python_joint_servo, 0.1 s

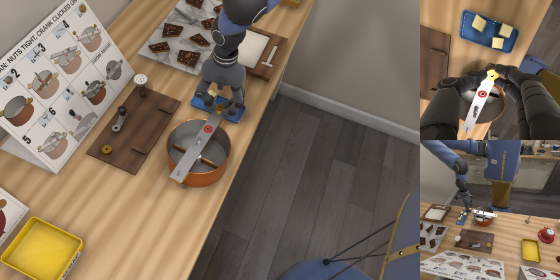R joints 118 30 -117 111 -70 18 -31, 710 -121 117, -1 0 -100, -94 -34 1, 14, tips 0 -17 176, 15 18 178, -15 20 177. Torso joints 655. Camera 467 454 901, 22 -50 -84, -86 -50 7
arm.servo_j([2.059, 0.526, -2.044, 1.945, -1.220, 0.317, -0.546])
arm.gripper.move(0.014)
arm.move_thumb(0.000, -0.017, 0.176)
arm.move_index(0.015, 0.018, 0.178)
arm.move_middle(-0.015, 0.020, 0.177)
torso.move(0.655)

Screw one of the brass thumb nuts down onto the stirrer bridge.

arm.servo_j([2.036, 0.540, -2.012, 1.945, -1.244, 0.296, -0.134])
arm.gripper.move(0.000)
arm.move_thumb(0.000, 0.000, 0.168)
arm.move_index(0.015, 0.006, 0.173)
arm.move_middle(-0.015, 0.005, 0.172)
